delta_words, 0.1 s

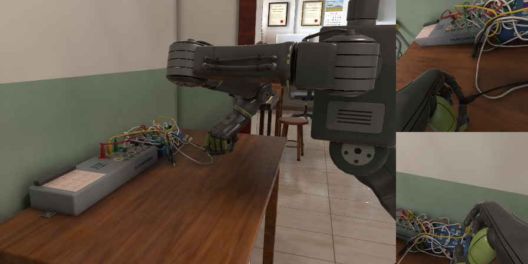R 51 113 1144, -50 76 -42, -86 -39 33, 22, tips 16 22 107, 16 73 108, 6 43 75, -10 40 66, -21 39 59. L 67 298 943, -2 99 12, 90 -3 44, 1, tips 18 -35 106, 20 -56 108, 7 -45 63, -10 -42 56, -22 -42 51. Base. Camera 333, 0 23 97, 100 -1 0

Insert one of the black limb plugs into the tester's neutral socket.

R right 0 close 1t500500500i500500500m500500500r500500500l500500500 L left 16 up 26 away 5 tipaway 6 cw 10 tipright 3 close 1t501492496i501509495m500500500r500500501l500500500 B500500500
